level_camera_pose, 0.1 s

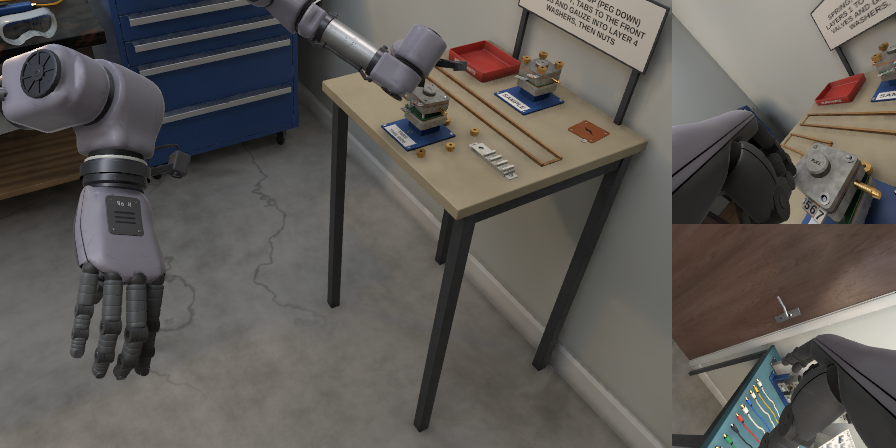R -210 506 409, -36 87 -34, 56 -10 -82, 96, tips 15 -12 123, 26 105 124, 5 106 125, -16 106 122, -40 102 103. L 186 674 1224, 1 95 31, -2 31 -95, 0, tips 23 -42 81, 21 -49 125, 5 -43 74, -11 -40 66, -27 -38 60. Base. Camera 797, 2 66 75, 100 -3 0
R448627352464587466556490418096t500500500i500500500m500500500r500500500l500500500 L546668556501595531498531405000t500500500i500500500m500500500r500500500l500500500 B500500500

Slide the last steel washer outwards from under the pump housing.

L546670556501595531498531405000t499499499i500501500
